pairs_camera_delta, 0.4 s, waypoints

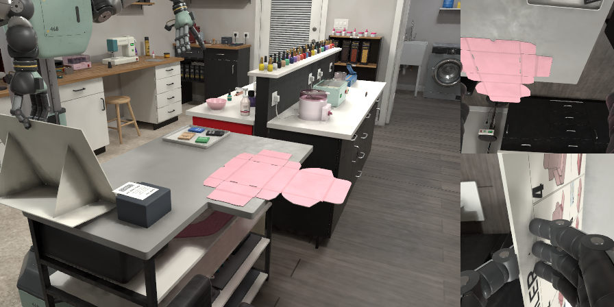R -573 -90 1103, -4 95 31, 44 -26 86, 0, tips 0 -15 144, 23 2 145, 0 2 145, -23 2 145. L -152 -440 1587, 33 93 17, 45 -31 83, 126, tips 0 76 145, 23 -74 147, 0 -74 147, -23 -74 147. Base. Camera 588, 1 -93 -36

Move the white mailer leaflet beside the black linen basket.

R: position x=-11 y=+20 z=-16 rotation rx=-1.5 ry=-0.2 rz=+0.6 thumb thumb_x=+0 thumb_y=+18 thumb_z=-8 index index_x=+0 index_y=-10 index_z=-5 middle middle_x=+0 middle_y=-9 middle_z=-4 ring ring_x=+0 ring_y=-10 ring_z=-4 | L: position x=+0 y=+0 z=+0 | base forward=+0 left=+0 turn_left=+0.0
